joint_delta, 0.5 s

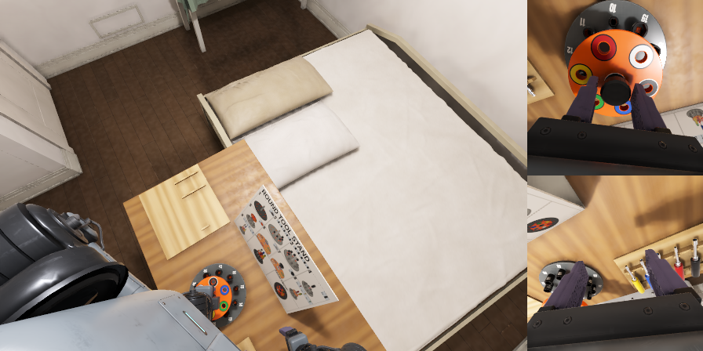R joints 43 49 -120 123 -36 -43 -1, 63 -173 171, -20 15 -97, -60 -80 0, 80. L joints -15 38 -87 115 45 -71 -6, 6 108 143, -1 0 -100, 77 64 0, 47. Torso joints 746. Base. Camera 204 34 1014, 29 22 -93, 61 -79 0

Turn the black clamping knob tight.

R500501500500501500499500 L453481541494561517592488 B500500500
